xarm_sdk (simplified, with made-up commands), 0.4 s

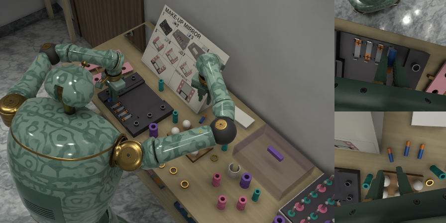R 549 -355 137, -1 -1 -100, -12 -99 1, 26. L 452 21 78, -10 5 -99, 46 89 0, 12. Base. Camera -487 -637 1438, 56 24 -79, 40 -92 0
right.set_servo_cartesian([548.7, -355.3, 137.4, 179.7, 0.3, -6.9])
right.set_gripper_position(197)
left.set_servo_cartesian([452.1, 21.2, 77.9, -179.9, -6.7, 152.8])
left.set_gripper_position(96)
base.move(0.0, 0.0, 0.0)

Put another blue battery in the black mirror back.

right.set_servo_cartesian([550.3, -356.7, 69.9, 179.8, 0.1, -7.4])
left.set_servo_cartesian([455.1, 20.2, 43.0, -180.2, -7.2, 151.7])
left.set_gripper_position(0)
base.move(-0.1, 0.0, 0.0)
